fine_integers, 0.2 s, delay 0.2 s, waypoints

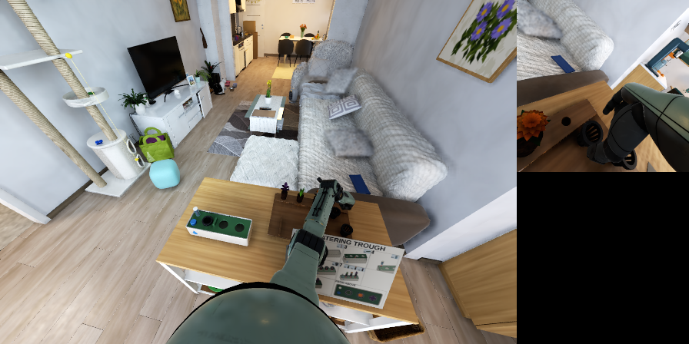R 690 -450 108, 1 -4 -100, 20 -98 4, 48, tips 19 10 149, 19 103 150, 8 53 90, -14 48 80. Base. Camera 138 -1 930, 71 0 -70, 0 -100 0
69019,-45040,10765,30866,3157,66,4837,1944,1016,14874,1911,10255,15014,799,5269,8954,-1350,4828,7967,0,0,0

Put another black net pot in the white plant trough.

69019,-45040,10165,30863,3155,63,4845,1940,970,14872,1909,10239,15014,800,5269,8963,-1349,4826,7977,0,0,-3
